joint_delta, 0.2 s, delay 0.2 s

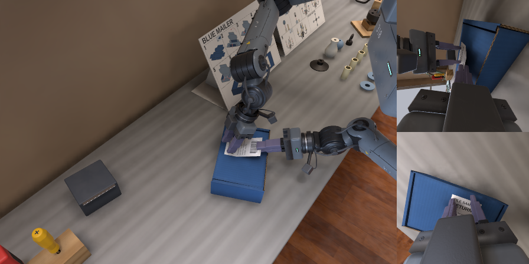R joints 60 24 -98 107 -62 -45 130, 375 -22 879, 27 15 -95, 51 -86 1, 35. L joints -28 -4 -60 89 65 11 -92, 277 -29 885, 95 9 -31, -31 0 -95, 0. Torso joints 530. Base. Camera 321 584 1625, 16 -64 -75, -97 -24 -1

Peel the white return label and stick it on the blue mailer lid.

R496503497496513501489501 L500500499502500500499514 T499 B500500500
